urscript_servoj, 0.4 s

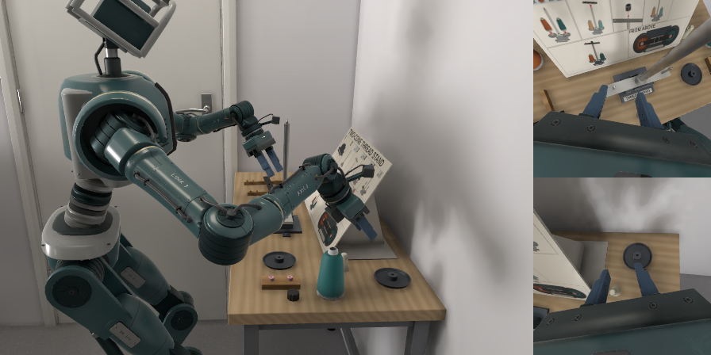R joints 52 50 -54 101 45 -68 -142, 587 -258 127, 62 7 -78, 10 -99 0, 44. L joints 46 49 -46 122 -121 77 17, 467 142 154, 43 -37 -83, -65 -76 0, 50. Torso joints 353. Base. Camera 126 -1149 594, 22 92 -33, 97 -23 1
servoj([0.9152, 0.8716, -0.9411, 1.7649, 0.7870, -1.1933, -2.4714]) # right
rq_move(154) # right
servoj([0.8036, 0.8468, -0.8083, 2.1283, -2.1051, 1.3521, 0.3011]) # left
rq_move(139) # left
set_torso([0.353])
set_base([0.000, 0.000, 0.0000])

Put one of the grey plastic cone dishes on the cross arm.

servoj([0.8826, 0.7366, -0.9783, 1.4512, 0.6487, -1.0494, -2.4262]) # right
servoj([0.8030, 0.8464, -0.8087, 2.1292, -2.1076, 1.3513, 0.3020]) # left
set_base([0.000, 0.000, 0.0001])
